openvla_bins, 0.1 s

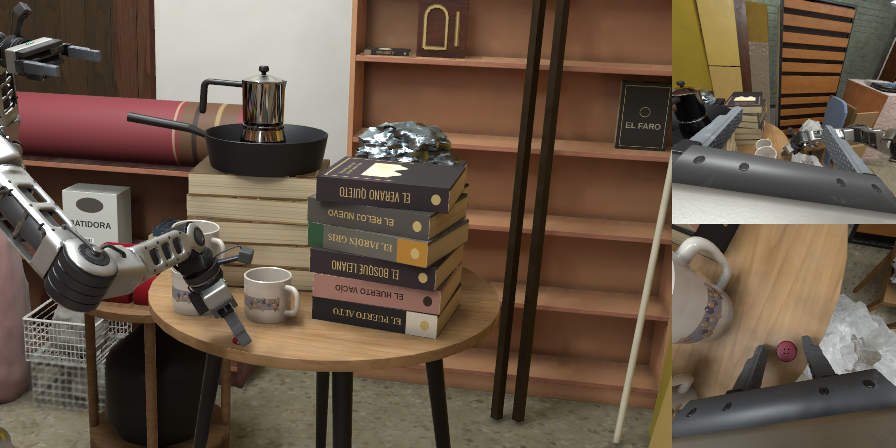R -177 200 1635, 44 81 39, 32 27 -91, 50. L -502 -309 1698, 91 21 -37, -42 39 -82, 110. Camera 652, 3 -96 -27

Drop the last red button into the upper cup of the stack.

128 129 128 128 130 129 22 128 128 128 128 128 128 255
